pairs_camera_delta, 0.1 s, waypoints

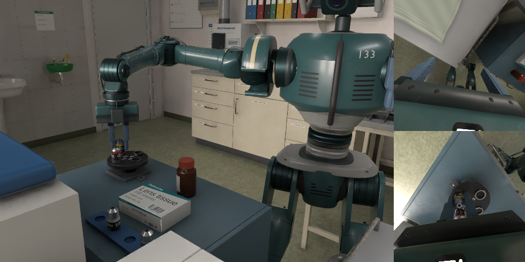R -215 41 908, -1 96 29, 98 -6 21, 23. L 340 -39 458, 0 96 30, -92 -12 36, 110. Base. Camera 381, 0 -96 -30

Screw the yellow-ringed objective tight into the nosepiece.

R: position x=+0 y=-1 z=+0 rotation rx=-0.1 ry=-0.6 rz=+0.0 grip=-5 | L: position x=+0 y=+0 z=+0 | base forward=+0 left=+0 turn_left=+0.0
